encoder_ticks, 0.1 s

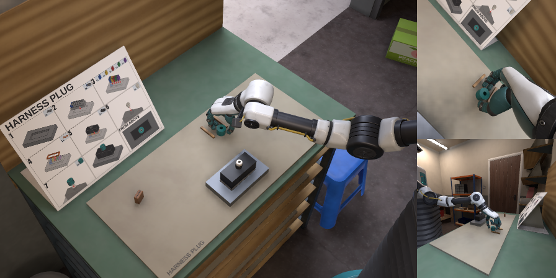R joints 43 15 53 1 -59 16, 642 -411 35, 0 0 -100, 92 -39 0, 36, tips 15 21 124, 24 72 125, 6 71 125, -10 40 66, -21 39 60. Torso joints 398. Base. Camera 607 535 1247, 5 -59 -80, -100 -9 1
2532,2219,2647,2065,1372,2232,36,15,21,124,24,72,125,6,71,125,-10,40,66,-21,39,60,398,0,0,2048

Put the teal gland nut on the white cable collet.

2533,2219,2641,2064,1377,2232,27,15,25,124,24,67,125,6,67,125,-10,40,66,-21,39,59,398,0,0,2048
